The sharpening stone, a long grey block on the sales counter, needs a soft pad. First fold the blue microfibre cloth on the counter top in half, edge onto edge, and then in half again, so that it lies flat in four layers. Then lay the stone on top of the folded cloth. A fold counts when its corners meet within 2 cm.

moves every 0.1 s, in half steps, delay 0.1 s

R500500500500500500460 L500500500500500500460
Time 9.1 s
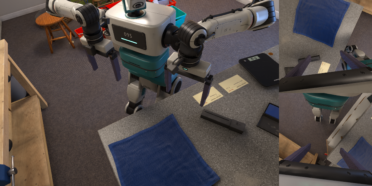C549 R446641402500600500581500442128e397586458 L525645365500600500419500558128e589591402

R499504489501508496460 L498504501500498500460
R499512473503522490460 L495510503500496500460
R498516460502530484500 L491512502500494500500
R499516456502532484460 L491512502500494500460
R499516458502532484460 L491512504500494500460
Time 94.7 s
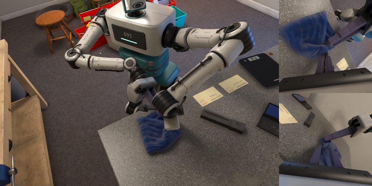C549 R505675368549542424448444436033e400645440 L517676361520591537497463593004e563594377

R502500501500500500500
hold
R502504499 L500500500
R509512496
R513516491
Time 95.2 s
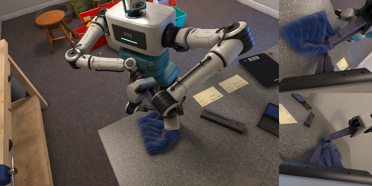C549 R505676368549542424448444436033e400646440 L517676361521591537497463593004e562594377

R514516485
R515516483
R513514483
R513512481
R513510481
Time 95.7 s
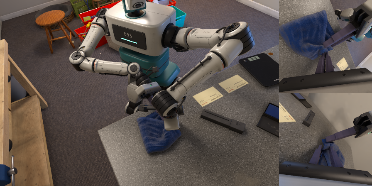C549 R509680364549542424448444436033e404649439 L517676361521591537497463593004e562594377

R510508484
Re507496496
R501502498
hold
R500500500500500500490
R500500500500500500490
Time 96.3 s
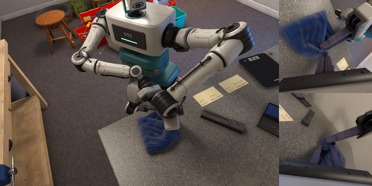C549 R511682361549542424448444436033e407649438 L517676361521591537497463593004e562594377

R500500500500500500490
R500500500500500500490
R500500500500500500490
R500500500500500500490
hold
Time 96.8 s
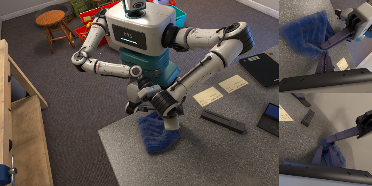C549 R511682361549542424448444436023e407649438 L517676361521591537497463593004e562594377

R500500500500500500492
R500500500500500500493
R502500501500500500493
R502500501500500500493
hold
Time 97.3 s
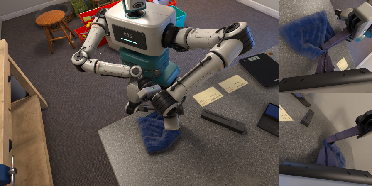C549 R511682361548542423447444436005e407649438 L517676361521591537497463593004e562594377

hold
hold
hold
hold
hold
R500500500
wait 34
L500500500500500500510
hold
hold
hold
hold
hold
L499494498
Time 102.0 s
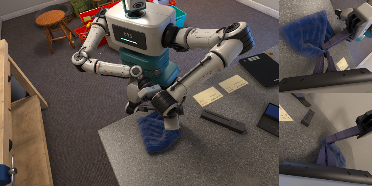C549 R511682361549542423448444436005e407649438 L517676361521591537497463593014e562594377

R499498502 L498480493
R497498503499498502500 L499468487498496501500
R492498506497492505500 L500466484493490504500
R491496512492488508500 L501470482486484505500
R490496516489484511500 L499474479480478505500
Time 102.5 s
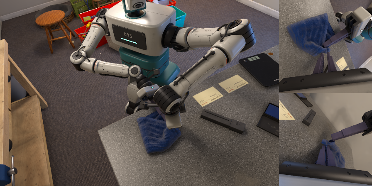C549 R510681362550542425452441435005e406648438 L517669357517593534493467594014e564593378

R485496517488480515500 L499478479478474506540
R483494518490478516500 L498484477476474506540
R481494518490478516500 L496490474476474506540
R478498519488478515500e465472516 L495494474478474506538
R477498517488480515500e466484518 L495498474478474506500
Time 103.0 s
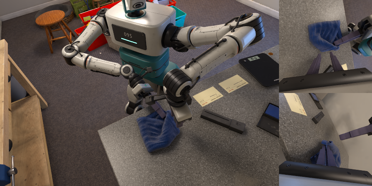C549 R505680367559542430474428435005e398640441 L516665351505599515470487595050e573592384

R477498517490480516500e471484517 L492502475478474506500
R480498513491484512500e476482514 L493504480480478505500
R490500506494492507500e488492507 L497502489
R498500501
L500500500500500500500
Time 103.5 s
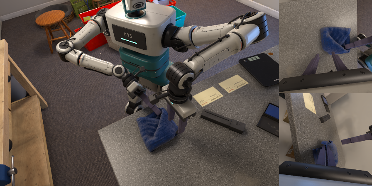C549 R501679370563542435490421439005e391636444 L515665346500600500454500589055e577593388

L500500500
hold
L497506505500504500481
L488520515500512500500
L481534524500520500500
L481540526500522500500
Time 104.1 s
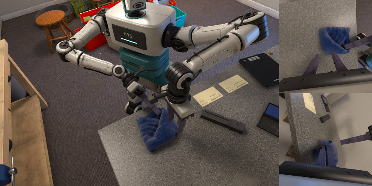C549 R501679370563542435490421439005e391636444 L514667347500600500458500591043e577593387

L484540523500520500500
L490536514
L494534507
L498534501
L499532502
